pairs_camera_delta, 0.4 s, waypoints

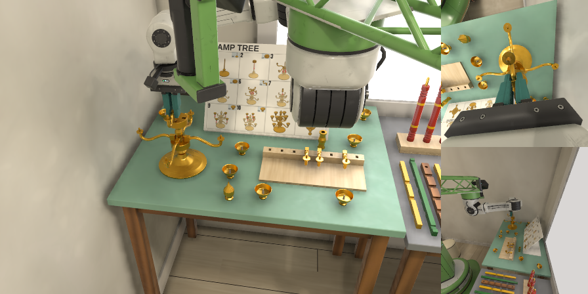R -131 -98 1097, 4 81 59, -98 -8 18, 11. Base. Camera 765, -4 -81 -59

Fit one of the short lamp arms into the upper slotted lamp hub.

position x=+1 y=+16 z=+12 rotation rx=+0.2 ry=-0.3 rz=+0.0 grip=-11
